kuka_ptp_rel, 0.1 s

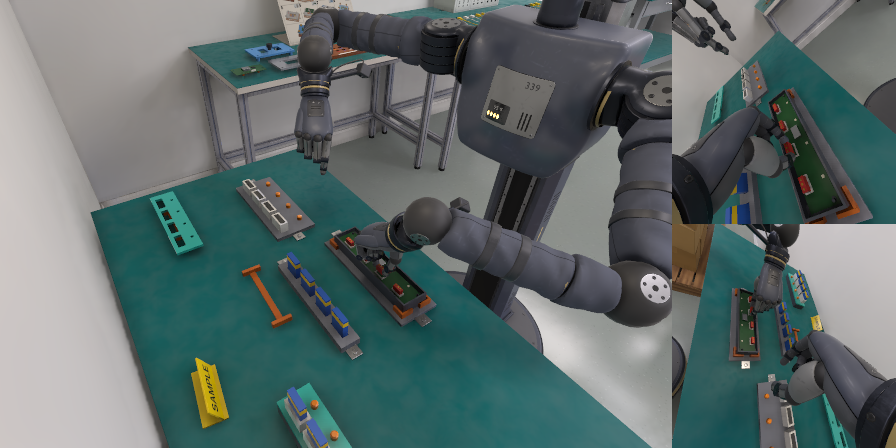R joints 83 79 -78 128 93 -57 -2, 428 -236 171, 0 0 -100, 64 77 0, 16, tips 15 25 124, 15 69 126, 6 43 74, -10 40 66, -22 40 59. L joints 57 25 -64 97 83 -72 -37, 464 -14 52, 0 0 -100, 13 99 0, 7, tips 15 -32 124, 15 -63 125, 7 -45 64, -10 -41 58, -22 -41 53. Torso joints 648. Base. Camera 919 356 646, -51 -57 -64, -75 66 1

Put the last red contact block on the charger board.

R: GRIP(16.5)
L: PTP_REL {A1 -0.21, A2 0.02, A3 -0.08, A4 -0.12, A5 -0.12, A6 0.17, A7 -0.21}
L: GRIP(0.0)
